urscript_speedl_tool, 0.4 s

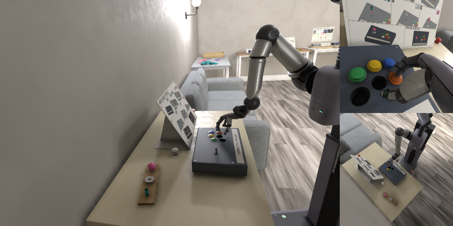R 225 472 878, -39 88 -26, -49 4 87, 36, tips 13 15 105, 20 64 105, 7 63 104, -8 34 55. Base. Camera 553, -3 37 93, 100 9 0

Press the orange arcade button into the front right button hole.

speedl(in_tool([0.006, 0.007, -0.018, 0.00, 0.00, 0.00]), a=5)
rq_move(113)
set_thumb([0.000, -0.012, 0.000])
set_index([0.000, 0.010, 0.000])
set_middle([-0.004, 0.015, 0.004])
set_ring([0.000, 0.000, 0.000])
set_base([0.000, 0.000, 0.000])
